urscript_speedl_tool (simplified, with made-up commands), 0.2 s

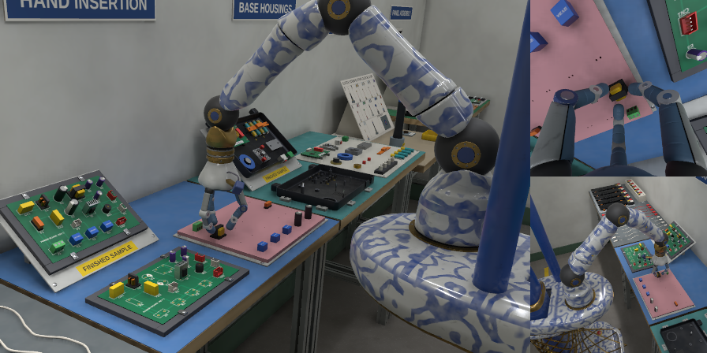R -78 478 1103, 0 100 0, -100 0 1, 33, tips 0 -25 146, 22 12 147, -21 12 147. Base. Camera 510, 2 31 95, 100 -5 0

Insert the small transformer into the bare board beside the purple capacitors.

speedl(in_tool([0.000, 0.000, 0.037, 0.00, 0.00, 0.00]), a=5)
rq_move(211)
set_thumb([0.000, 0.010, 0.000])
set_index([-0.010, -0.005, 0.000])
set_middle([0.010, -0.005, 0.000])
set_base([0.000, 0.000, 0.00])
